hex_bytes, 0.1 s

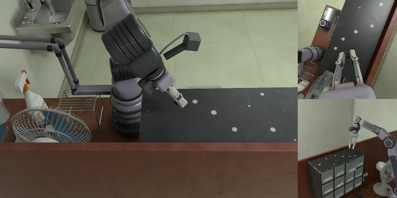R 32 431 350, 40 90 15, 54 -11 -83, 14. Camera 488, -5 78 63, 100 6 0

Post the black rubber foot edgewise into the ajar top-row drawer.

86E7F181F827765746FFF
